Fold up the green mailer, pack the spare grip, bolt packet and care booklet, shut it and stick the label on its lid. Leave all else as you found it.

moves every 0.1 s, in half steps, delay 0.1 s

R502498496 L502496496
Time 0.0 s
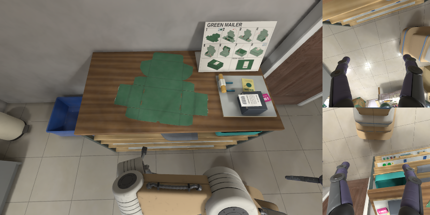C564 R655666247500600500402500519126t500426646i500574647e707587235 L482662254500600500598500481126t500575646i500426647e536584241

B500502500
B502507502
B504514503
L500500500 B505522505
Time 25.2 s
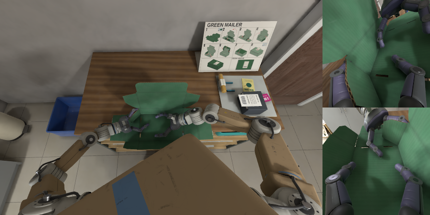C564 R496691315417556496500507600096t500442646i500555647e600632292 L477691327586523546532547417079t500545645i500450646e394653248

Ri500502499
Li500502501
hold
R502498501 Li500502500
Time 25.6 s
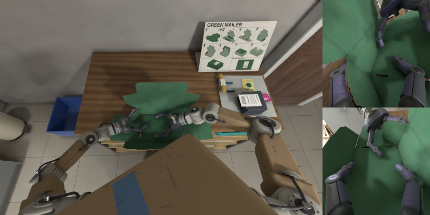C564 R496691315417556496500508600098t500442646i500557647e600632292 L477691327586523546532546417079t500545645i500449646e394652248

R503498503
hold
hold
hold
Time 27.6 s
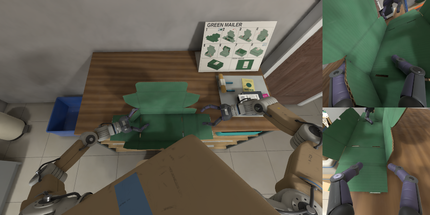C564 R561688330416554498498500600060t500460646i500537647e626618282 L477691327586523546531547417080t500545645i500448646e393652248

R434498466
R458498428502500501500
R465498418502500505500
R451498425500498509500
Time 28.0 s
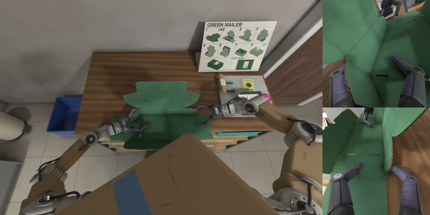C564 R549688327416554498497500600061t500461646i500538647e626619281 L477691327586523546532547417080t500545645i500448646e393653248

R429498448499494508500
R415498475
R421498504499496502500
R437498518e458508534
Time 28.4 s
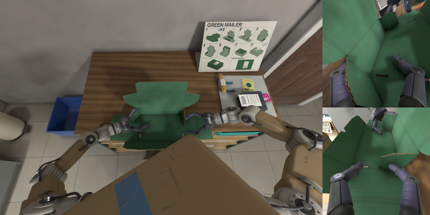C564 R536688316414551496495500600061t500461646i500539647e626624279 L477691327586523546532547418080t500545645i500448646e393653248

R464498517i500499500
R497498507501500503500
R537498495501502507500
R572496487500506511500i500501500
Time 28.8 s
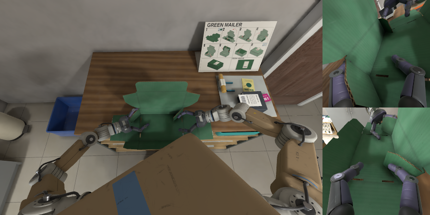C564 R528688318413550495494500600059t500461646i500537647e621625283 L477691327586523546532547417080t500545645i500448646e394652248

R597496474501508513500
R606496465501508513500
R607500454500510509500i500501500
R599506442498514504500
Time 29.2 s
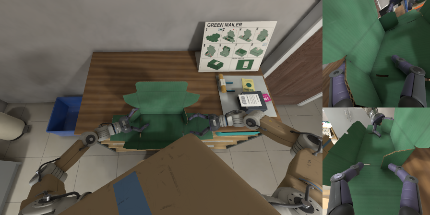C564 R546687314410543499499499600060t500461646i500537647e632624271 L477691327586523546532547417080t500545645i500448646e394652248

R582522432499516502500
R555538426499516502500
R502542437499516502500
R457530459500516500500e501516483
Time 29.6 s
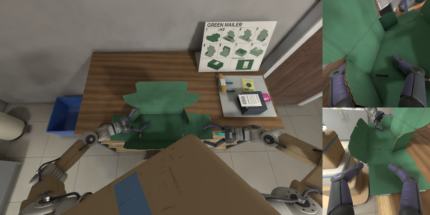C564 R563691300409541509510500600060t500461646i500538646e642620255 L477691327586523546532547418080t500545645i500448646e394652248

R443498496500516500500
R450466532500516500500
R460448554500520500500
R463446562500526500500
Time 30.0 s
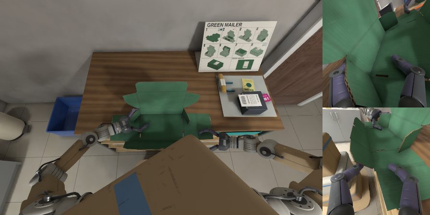C564 R554692298411541520521500598060t500461646i500538646e642622253 L477691327586523546532547418080t500545645i500448646e393653248

R448458556500524500500
R429474545500520500500t500501500
R429490527
R444498512
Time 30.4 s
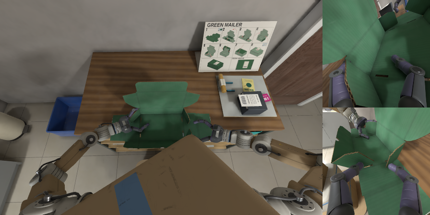C564 R543684310415541533536500593061t500461646i500538646e640624257 L477691327586523546532547418080t500545645i500448646e393653248

R476500500t500501500
R509502491
R547504473501502503500
R575506455
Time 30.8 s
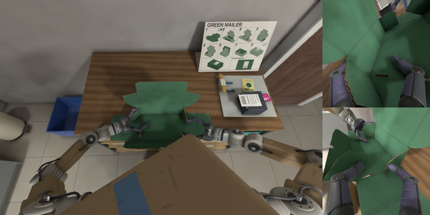C564 R537684311416541535538500592059t500462646i500538647e638627259 L477691327586523546532547418080t500545645i500448646e394653248

R587510443504502506500
R583514432505504509500t500499500
R558524416508510517500
R528538405512516523500
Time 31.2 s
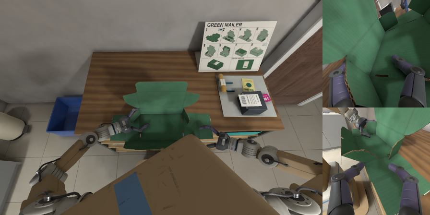C564 R554686299415537537540500592059t500462646i500538647e645620247 L477691327586523546532547418080t500545645i500448646e393653248

R508562414515522529500e472582470
R496578441517524530500e445620471
R488576488514518526500
R484558535511512518500
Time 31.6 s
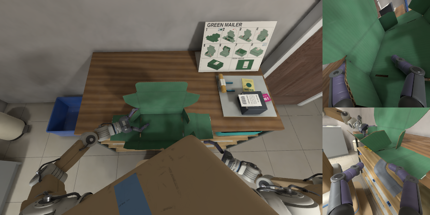C564 R558697283416517551552500585060t500462646i500538647e640633240 L477691327586523546532547418080t500545645i500448646e394653248

R484532561
R487508558501504503500
R494500537
hold
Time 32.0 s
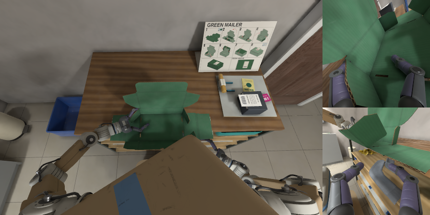C564 R555705292418507556556500583060t500462646i500538647e631647240 L477691327586523546532547418080t500544645i500448646e394653248

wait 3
R499498502
R497500501
hold
R499500502
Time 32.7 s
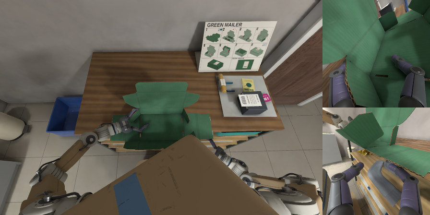C564 R555705294418507557557500582060t500462646i500538647e630647240 L477691327586523546532547418080t500544645i500448646e394653248

hold
hold
R497480501 L498528499
R492460503499498497500 L497530497
R481442503493494490500
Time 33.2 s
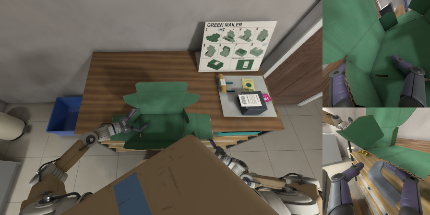C564 R554702294418507557557500582060t500462646i500538647e631646241 L477691327586523546532547418080t500544645i500448646e394653248

R471438502490490484500 L495532496
R462442501493482477500 L495532496
R460452497502474472500 L496534494
R465468495518466471500
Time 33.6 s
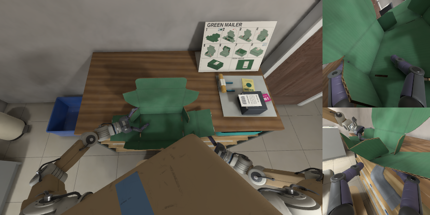C564 R549692294415521549550497587064t500462646i500542646e639634245 L477691327586523546532546417085t500543645i500442645e393653248

R472484494530464472500i500494500
R477496492531478475500i500494500e499490522 L496532494
R471496491530494483500i500493500
R463494490526518492500i500493500
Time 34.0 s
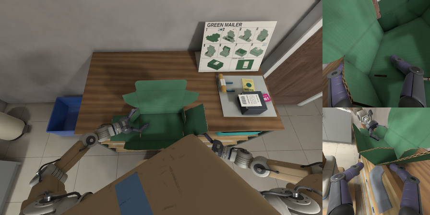C564 R543689292413530538531473591063t500461646i500541647e641628249 L477691327586522547533547418082t500541645i500443645e394653247

R459490488522534499500
R471472502525528503500i500494500
R485454519531508499500
R492452527541492497500
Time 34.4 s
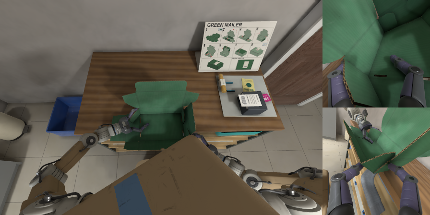C564 R537685292421522557544456579058t500461646i500536647e637636246 L477691326585522547533547418081t500541645i500444645e394653247

R492458527545482492500
R489466528537474486500t500502500i500501500
R489472530523470478500
R487482529507470475500t500504500i500502500
